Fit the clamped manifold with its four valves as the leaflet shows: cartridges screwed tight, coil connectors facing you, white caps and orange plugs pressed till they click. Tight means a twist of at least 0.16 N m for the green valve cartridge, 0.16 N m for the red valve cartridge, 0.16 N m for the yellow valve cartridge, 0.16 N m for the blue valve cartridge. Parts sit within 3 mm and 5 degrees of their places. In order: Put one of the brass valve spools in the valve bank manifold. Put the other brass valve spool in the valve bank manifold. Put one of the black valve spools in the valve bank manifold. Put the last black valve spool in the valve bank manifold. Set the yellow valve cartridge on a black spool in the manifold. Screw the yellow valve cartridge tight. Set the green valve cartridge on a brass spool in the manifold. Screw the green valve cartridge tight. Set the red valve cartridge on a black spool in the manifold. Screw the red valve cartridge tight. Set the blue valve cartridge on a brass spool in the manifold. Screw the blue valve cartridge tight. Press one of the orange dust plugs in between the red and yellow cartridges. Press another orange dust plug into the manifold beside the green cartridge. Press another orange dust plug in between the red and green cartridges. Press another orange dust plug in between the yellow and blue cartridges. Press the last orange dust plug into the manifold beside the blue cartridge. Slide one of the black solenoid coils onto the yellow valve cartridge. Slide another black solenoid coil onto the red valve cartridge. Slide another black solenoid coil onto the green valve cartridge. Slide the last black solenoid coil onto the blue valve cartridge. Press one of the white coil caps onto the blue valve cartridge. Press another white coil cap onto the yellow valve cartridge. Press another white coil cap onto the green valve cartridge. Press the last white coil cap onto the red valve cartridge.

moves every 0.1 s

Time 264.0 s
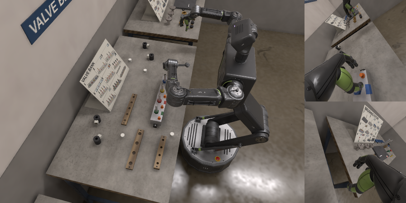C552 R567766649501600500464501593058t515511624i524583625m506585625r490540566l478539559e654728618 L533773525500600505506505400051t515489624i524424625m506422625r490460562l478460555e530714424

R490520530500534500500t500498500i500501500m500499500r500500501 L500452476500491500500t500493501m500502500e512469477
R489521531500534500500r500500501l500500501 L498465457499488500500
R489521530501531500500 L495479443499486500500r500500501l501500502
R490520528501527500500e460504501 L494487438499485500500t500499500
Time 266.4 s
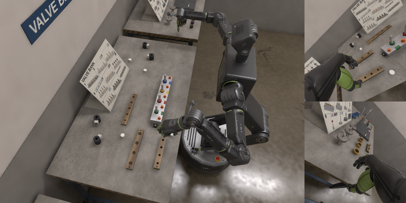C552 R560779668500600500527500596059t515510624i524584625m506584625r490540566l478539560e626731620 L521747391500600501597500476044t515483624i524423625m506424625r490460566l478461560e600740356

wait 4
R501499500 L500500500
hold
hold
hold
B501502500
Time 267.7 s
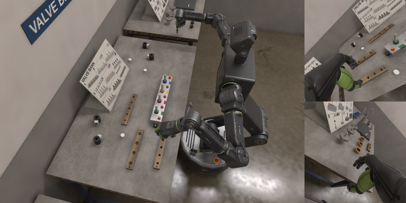C552 R556779663500600500527500596059t515510624i524584625m506584625r490540566l478539560e622731614 L517746386499600500597501476044t515483624i524423625m506424625r490460566l478461560e595741350

L497502497 B520543500
B523549501
B525554501
B527557500
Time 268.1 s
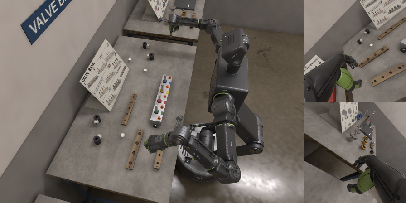C552 R541779645500600500527500596059t515510624i524584625m506584625r490540566l478539560e607731596 L502747367500600500597500476044t515483624i524423625m506424625r490460566l478461560e581740333

B528560500
R500499500 B529562500
B528561501
B528560501
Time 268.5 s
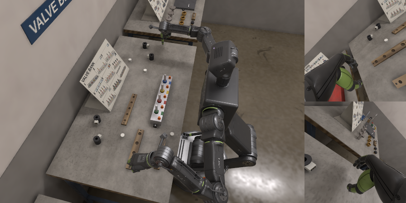C552 R522779622500600500527500596059t515510624i524584625m506584625r490540566l478539560e589731573 L483747344500600500597500476044t515483624i524423625m506424625r490460566l478461560e563740310

B526557500
B524552500
B522546500
B519540500
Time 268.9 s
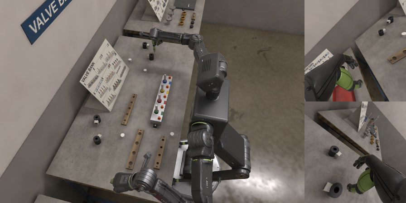C552 R506779601501600500527499596059t515510624i524584625m506584625r490540566l478539560e573731554 L467747324500600500597500477044t515483624i524423625m506424625r490460566l478461560e547740290

B515533500
B511524500
B507515500
hold
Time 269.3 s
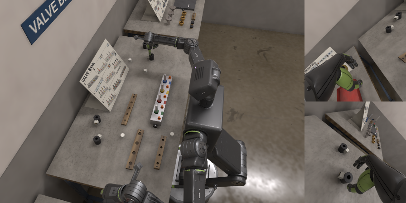C552 R498779592501600500527499596059t515510624i524584625m506584625r490540566l478539560e565731544 L459747314500600500597500476044t515483624i524423625m506424625r490460566l478461560e539740280

hold
hold
hold
hold
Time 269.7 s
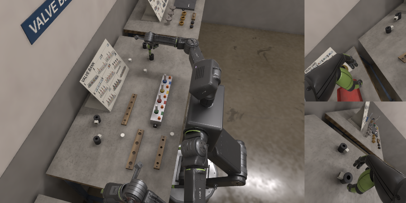C552 R499779593500600500527500596059t515510624i524584625m506584625r490540566l478539560e565731544 L460746315500600500597500476044t515483624i524423625m506424625r490460566l478461560e539740280

hold
hold
hold
hold
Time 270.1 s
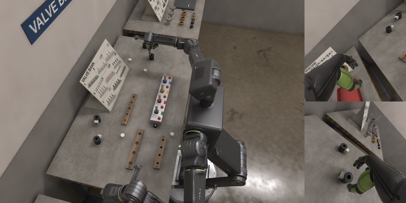C552 R498779592500600500527500596059t515510624i524584625m506584625r490540566l478539560e565731544 L460747315500600500597500477044t515483624i524423625m506424625r490460566l478461560e539740280

R501506499500501500500t500505500i500495500m500495500
R501514499500503500500
R500522498500505500500t500505500i500495500m500495500
R500527499500506500500t500504500i500495500m500495500
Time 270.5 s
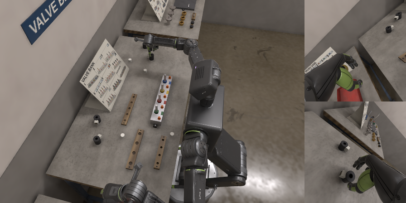C552 R499785592500600500531500595050t515514624i524579625m506579625r490540566l478539560e564733544 L460747315500600500597500476044t515483624i524423625m506424625r490460566l478461560e539740280

R501523500500505501500t500504500i500495500m500495500
R501514500500503501500t500504500i500495500m500495500
R501506499t500504500i500495500m500495500
Rt500504500i500495500m500495500
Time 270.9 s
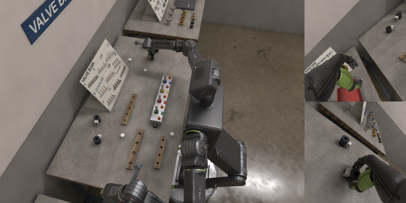C552 R499792592500600500536500593039t515519624i524573625m506573625r490540566l478539560e563735543 L460747315500600500597500476044t515483624i524423625m506424625r490460566l478461560e539740280

Rt500504500i500495500m500495500
R500499500t500504500i500495500m500495500
Rt500504499i500498499m500498499l501500499
Rt501513497i499495498m500495497r500500497l501500498
Rt502522494i499491497m500491496l501500497
